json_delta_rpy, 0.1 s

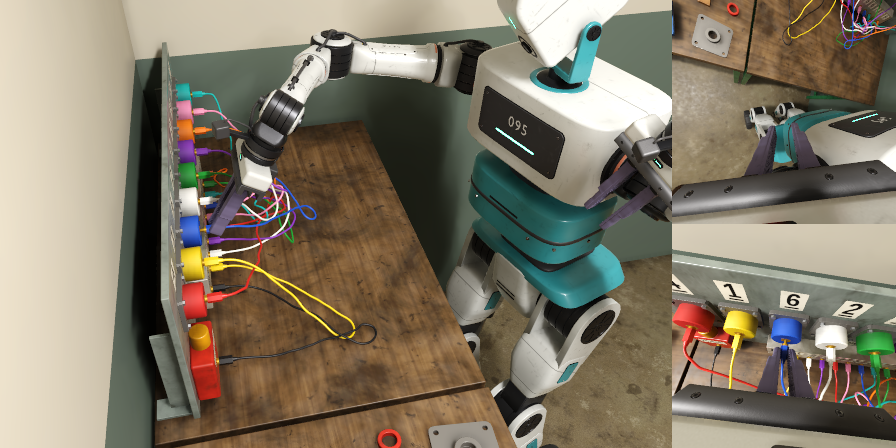R 668 -196 215, 50 -16 -85, -30 -95 0, 14. L 164 221 339, 3 -41 -91, 4 -91 41, 28. Base. Camera 896 660 953, -37 -66 -65, -87 49 0

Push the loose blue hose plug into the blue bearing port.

{"right": {"grip": 0.00}}
